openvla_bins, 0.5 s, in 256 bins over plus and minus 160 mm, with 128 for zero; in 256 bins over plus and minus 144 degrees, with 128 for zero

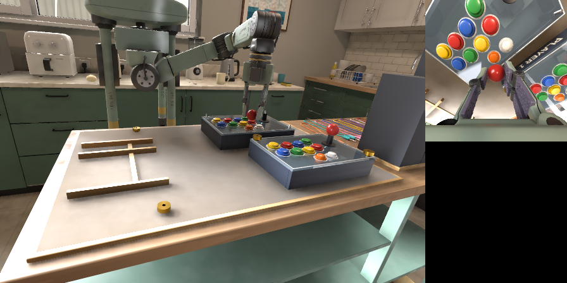R 125 -93 725, -8 93 37, 93 20 -30, 32. Base. Camera 305, 8 -92 -38

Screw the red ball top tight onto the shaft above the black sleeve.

177 90 201 129 110 120 47 128 128 128
